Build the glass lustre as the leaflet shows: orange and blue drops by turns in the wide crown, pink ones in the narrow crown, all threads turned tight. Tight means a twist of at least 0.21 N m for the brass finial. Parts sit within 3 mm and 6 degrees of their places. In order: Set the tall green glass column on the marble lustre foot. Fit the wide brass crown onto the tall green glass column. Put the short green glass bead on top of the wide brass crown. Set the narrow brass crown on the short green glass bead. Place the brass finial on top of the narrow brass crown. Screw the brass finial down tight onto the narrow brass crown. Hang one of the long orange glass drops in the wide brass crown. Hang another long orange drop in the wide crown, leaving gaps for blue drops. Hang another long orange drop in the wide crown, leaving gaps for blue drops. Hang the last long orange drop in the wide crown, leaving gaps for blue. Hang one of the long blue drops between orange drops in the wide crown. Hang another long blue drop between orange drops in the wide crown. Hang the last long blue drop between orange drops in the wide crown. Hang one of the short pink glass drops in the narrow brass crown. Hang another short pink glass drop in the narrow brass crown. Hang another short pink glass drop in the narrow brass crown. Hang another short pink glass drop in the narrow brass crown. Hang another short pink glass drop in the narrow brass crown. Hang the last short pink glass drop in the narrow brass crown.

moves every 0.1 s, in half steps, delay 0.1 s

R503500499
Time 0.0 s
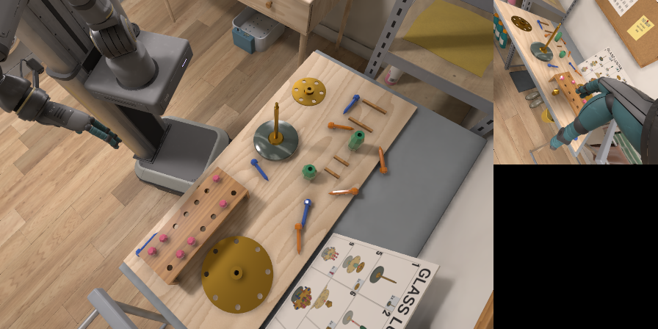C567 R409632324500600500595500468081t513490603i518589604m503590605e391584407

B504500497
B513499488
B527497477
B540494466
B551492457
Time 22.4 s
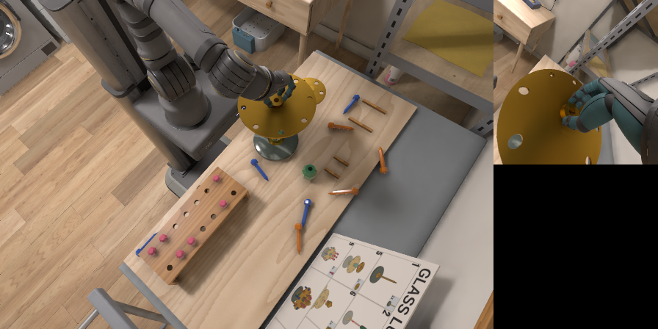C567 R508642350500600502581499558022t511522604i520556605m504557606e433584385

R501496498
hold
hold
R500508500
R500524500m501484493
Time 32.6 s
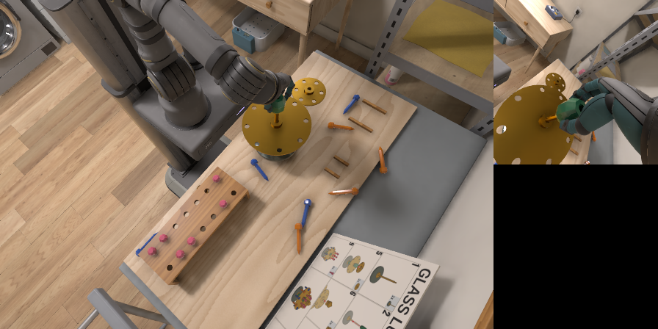C567 R508646349501600499567500574034t512514604i520561605m505561605e437583381

R501556498
R501540498
R501526498
R501514498t501516497i498494499m501492498
Rt501514498m501493498
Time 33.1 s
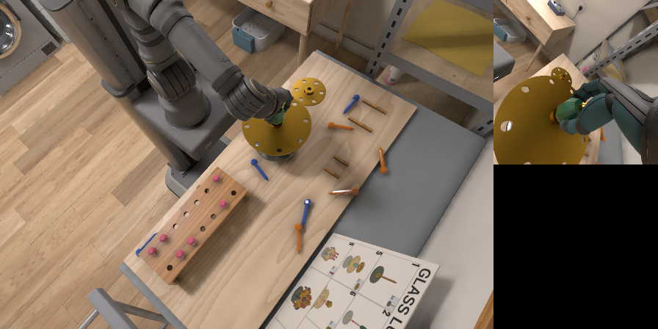C567 R508658350501600499567500574034t512514604i520561605m505561605e439583378

Rt501516497m500492498
Rt502517497i499492499
hold
Rt501513498i499494499m500494498
R501500498500498500500t500504499i500498499m500498499
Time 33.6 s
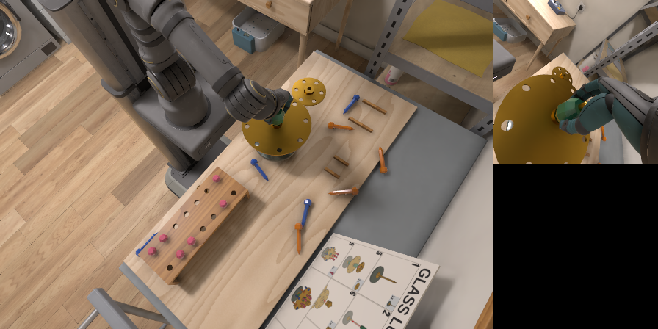C567 R508659349501600499567500574034t513514605i520561605m505561605e439583378

Rt500499500i500501500m500501500
Rt500499500i500501500m500501500
R501498498t500498500i500502500m500502500
Rt500498500i500503500m500503500
R501496498t500495500i500506500m500507500
R501482498t500495500i500507500m500507500
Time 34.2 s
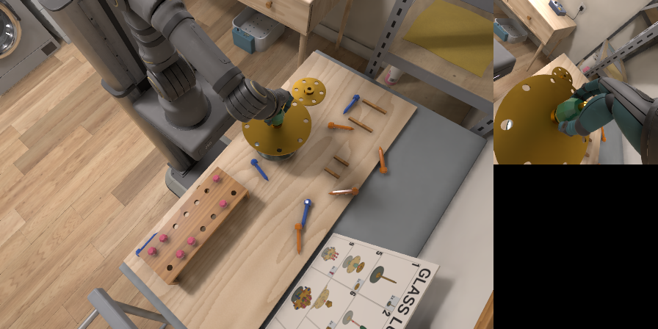C567 R508658349501600499567501574041t513511604i520564605m505565605e439583378

R498466499t500501500i500501500m500501500
R498444499500502500500
R498436506t500504500i500498500
R495452530502500501500
R495480561506500502500
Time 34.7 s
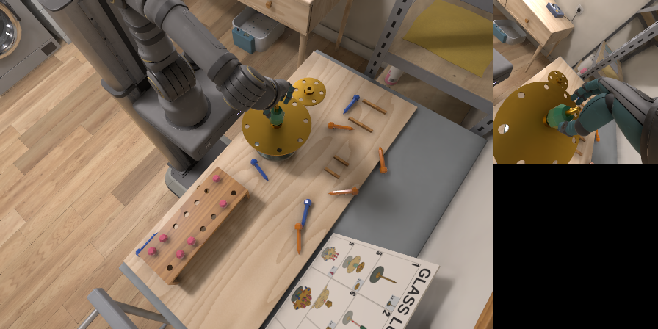C567 R508649350501600498567501574043t513511605i520567605m505567605e437583380

R510514595511498505500
R533538615513496510500
R563558614513492510500
R587570605510490507500
R597584593504486501500
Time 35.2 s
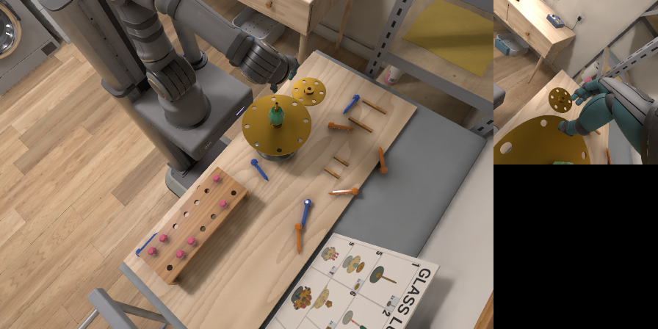C567 R514654372495600506565499576043t513512605i520567605m505567605e435584383

R597594587497484495500
R586602579492484491500
R572604571491486489500
R551592552493490489500
R532572533
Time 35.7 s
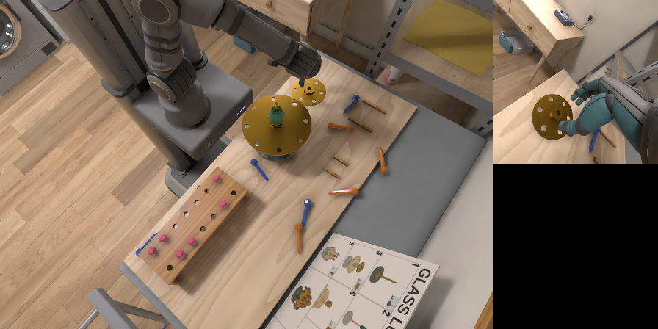C567 R534676391497600502556500583043t513512605i520567605m505567605e456585370

R514542515
hold
R501504498
hold
hold
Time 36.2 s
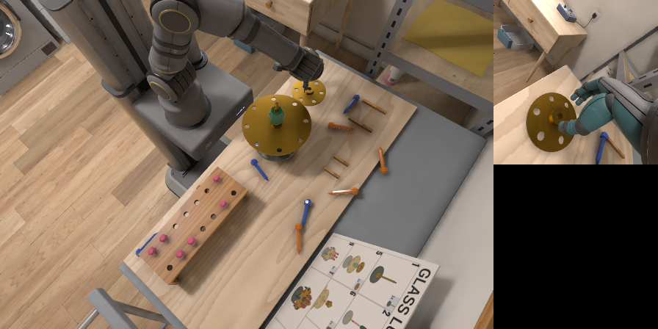C567 R536683394500600501555499584043t513512605i520567605m505567605e463588367

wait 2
R500514500498500499500
R500530500
R500542500
R501542498t500502500i500497500m500497500
R501534498t500504500i500495500m500495500
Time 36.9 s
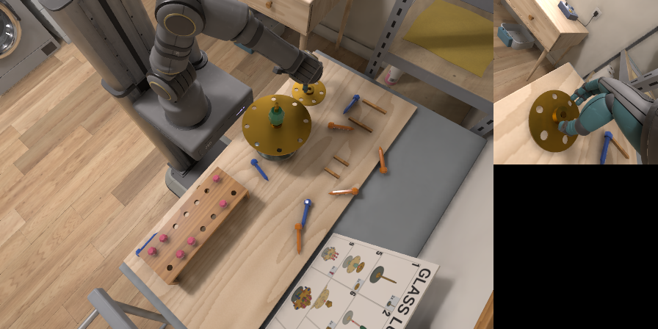C567 R536688394500600500555500584043t513512605i520567605m505567605e466590365

R501524498t500504500i500495500m500495500
R499514497t500504500i500495500m500495500
Rt500504500i500495500m500495500
Rt500504500i500495500m500495500
Rt500504500i500495500m500495500
